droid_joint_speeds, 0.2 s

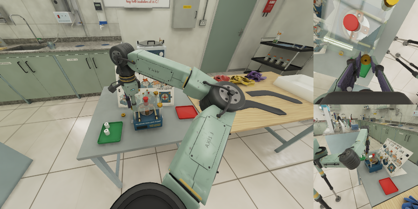R joints 53 107 -69 108 -67 103 -51, 657 34 960, 0 0 -100, -93 -36 0, 25. Torso joints 573. Base. Camera 240 -15 1312, 75 -13 -65, -18 -98 0

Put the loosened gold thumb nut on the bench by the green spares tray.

[0.00, 0.00, 0.01, 0.00, 0.00, 0.00, -2.24, 0.85, -0.001, 0.000, 0.000, 0.00]
